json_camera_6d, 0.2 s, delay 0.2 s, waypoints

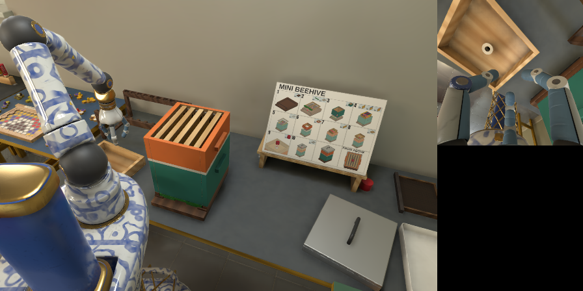R -422 -32 1157, -2 78 63, 97 18 -19, 45, tips 0 -30 147, 26 15 146, -27 15 147. Base. Camera 884, 0 -78 -62
{"arm": {"position": [-0.422, -0.032, 1.157], "rotation": [0.261, -0.603, 0.754, 0.965, 0.180, -0.190], "gripper": 0.045, "thumb": [0.000, -0.030, 0.147], "index": [0.026, 0.015, 0.146], "middle": [-0.027, 0.015, 0.147]}, "base": [0.000, 0.000, 0.000]}

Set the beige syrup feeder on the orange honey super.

{"arm": {"position": [-0.484, 0.027, 1.215], "rotation": [0.286, -0.603, 0.744, 0.956, 0.228, -0.182], "gripper": 0.045, "thumb": [0.000, -0.030, 0.147], "index": [0.026, 0.015, 0.146], "middle": [-0.027, 0.015, 0.147]}, "base": [0.000, -0.001, 0.000]}
